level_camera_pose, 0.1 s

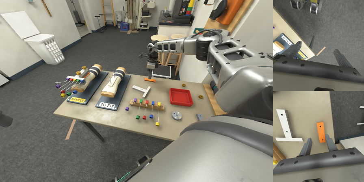R 105 426 556, 1 100 0, 22 0 98, 45. L -345 193 58, 0 100 0, -86 0 -51, 110. Base. Head -31 47. Camera 1288, 0 73 68, 100 0 0
R526606389501600500522500598045 L414548265500600500414500449110 B500500500 E500500

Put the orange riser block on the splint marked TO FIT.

R527608391500600500528500596045 L414548264
